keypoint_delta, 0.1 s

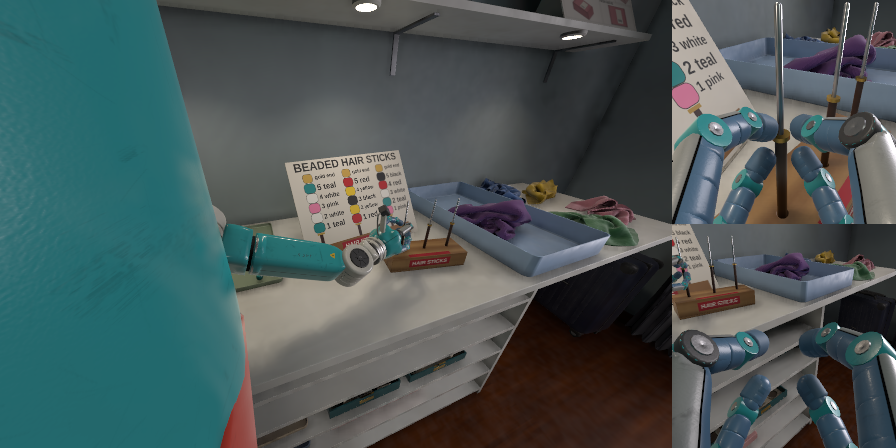R 223 260 13, 44 0 90, 64 70 -31, 30, tips 0 -22 123, 22 0 123, 0 21 123, -22 0 123. L 178 290 518, 68 0 73, 51 -71 -48, 18, tips 0 15 122, 14 0 122, 0 -17 122, -16 0 123. Base. Head 58 28. Camera 407, 0 47 88, 100 0 0

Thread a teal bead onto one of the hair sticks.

R500500500503503499497497501t500500500i500500500m500500500r500500500 L500500500504494497496505504t500505501i504500501m500498501r496500500 B500500500
